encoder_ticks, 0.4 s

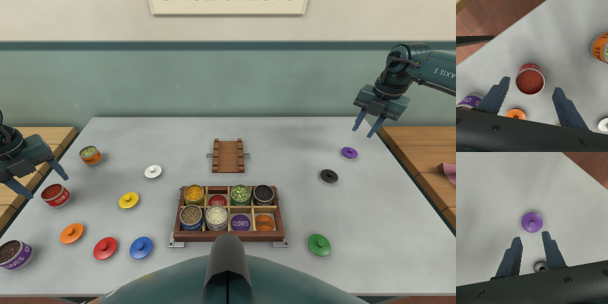R joints 94 43 -107 52 -79 81 -128, 587 -406 104, 0 0 -100, -70 -71 0, 32. L joints 91 79 -102 98 -91 79 -116, 411 452 77, 0 -1 -100, 71 -70 0, 68. Torso joints 422. Base. Head 0 46. Camera 110 0 501, 70 0 -72, 0 -100 0
3114,2538,836,2640,1148,2965,597,32,3079,2951,889,3164,1012,2945,728,68,422,0,0,2048,2047,2570

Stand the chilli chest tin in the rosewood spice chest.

3114,2538,836,2640,1148,2965,597,32,3078,2952,889,3163,1009,2944,727,68,422,0,0,2048,2048,2570
